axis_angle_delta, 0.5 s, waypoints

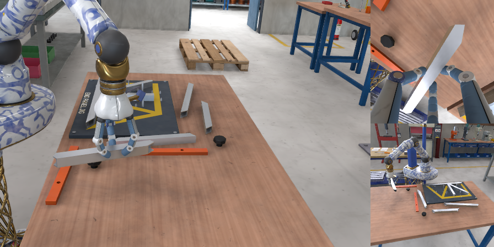R -4 -535 144, 0 -1 -100, -55 -83 1, 32, tips 0 -22 147, 21 13 148, -21 14 147. Base. Camera -607 -1124 604, 76 49 -42, 56 -82 6

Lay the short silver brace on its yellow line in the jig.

position: 0.0 0.0 0.1; rotation: 0.22 0.97 -0.02 0.1; gripper: 1.7; thumb: 0.0 2.1 -1.1; index: -1.3 -1.5 -0.8; middle: 1.3 -1.3 -0.7
base: 7.4 3.5 0.0
